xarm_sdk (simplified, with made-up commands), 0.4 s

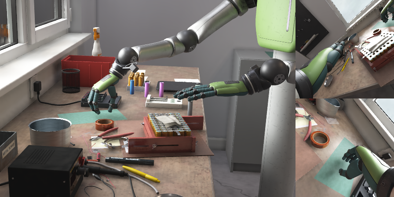R 750 -217 28, 1 3 -100, 100 -8 0, 34, tips 15 22 124, 21 71 125, 4 71 125, -12 72 122, -28 74 109. L 672 299 145, 36 -20 -91, -78 47 -41, 30, tips 55 -104 75, 27 -143 97, 4 -154 102, -17 -145 97, -40 -123 85. Camera 1429 1231 529, -50 -82 -27, -86 51 3
right.set_servo_cartesian([750.3, -216.8, 27.6, 179.8, -1.9, 85.7])
right.set_gripper_position(299)
right.move_thumb(14.7, 22.3, 124.2)
right.move_index(21.1, 70.8, 125.3)
right.move_middle(4.0, 71.3, 125.5)
right.move_ring(-12.4, 72.2, 121.6)
right.move_little(-27.6, 73.9, 109.1)
left.set_servo_cartesian([671.7, 298.6, 145.1, -155.8, 0.8, -120.6])
left.set_gripper_position(264)
left.move_thumb(55.4, -103.7, 74.5)
left.move_index(26.7, -143.4, 96.7)
left.move_middle(4.5, -153.5, 102.0)
left.move_ring(-17.3, -144.9, 97.1)
left.move_little(-40.0, -123.2, 85.0)

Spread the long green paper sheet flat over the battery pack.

right.set_servo_cartesian([748.0, -219.1, 27.1, 179.5, -1.6, 82.1])
right.set_gripper_position(301)
right.move_thumb(14.5, 22.0, 124.2)
right.move_index(21.1, 71.4, 125.3)
right.move_middle(4.0, 70.9, 124.8)
right.move_ring(-12.4, 72.1, 121.7)
right.move_little(-27.3, 74.3, 109.1)
left.set_servo_cartesian([671.7, 298.7, 145.1, -155.8, 0.8, -120.6])
left.set_gripper_position(261)
left.move_thumb(55.1, -103.9, 74.5)
left.move_index(27.2, -143.1, 97.2)
left.move_middle(4.3, -153.0, 101.8)
left.move_ring(-17.2, -144.9, 97.9)
left.move_little(-39.5, -122.6, 85.2)
